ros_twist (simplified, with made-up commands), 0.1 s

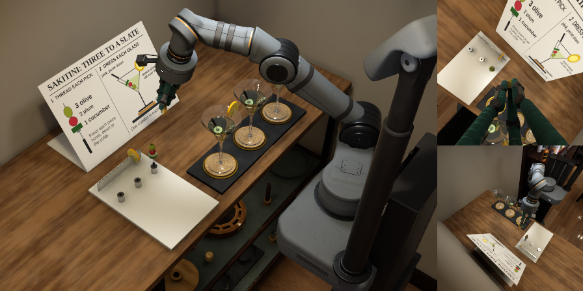R 608 78 253, 30 4 -95, 95 -8 30, 12. Camera -268 945 1369, 42 -54 -73, -78 -62 1

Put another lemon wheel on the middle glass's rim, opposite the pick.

twist: {linear: {x: -0.095, y: -0.209, z: 0.036}, angular: {x: 0.26, y: 0.25, z: -0.60}}
gripper: {position: 0.009}
